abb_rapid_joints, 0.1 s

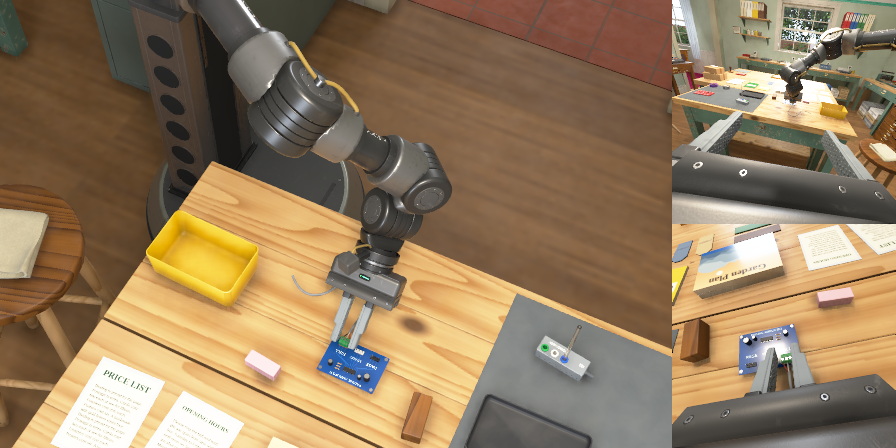R joints 85 35 -130 72 -81 -26 48, 524 -571 893, -1 -73 -68, -100 0 1, 19. L joints 35 32 -25 112 -57 8 -129, 505 58 1116, 16 -98 -14, -98 -15 -10, 110. Torso joints 816. Camera 803 -1188 2256, -24 49 -84, 90 44 0
T_ROB_R: MoveAbsJ [84.7,35.1,-130.2,72.3,-80.5,-26.3,47.7], vmax, fine, tool0;
T_ROB_R: g_MoveTo 19.5;
T_ROB_L: MoveAbsJ [34.8,31.6,-25.4,112.0,-56.8,8.3,-129.4], vmax, fine, tool0;
T_ROB_L: g_MoveTo 110.0;
Set_torso [816.3];

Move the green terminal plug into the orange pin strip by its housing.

T_ROB_R: MoveAbsJ [86.0,35.5,-129.8,74.2,-82.4,-26.1,48.7], vmax, fine, tool0;
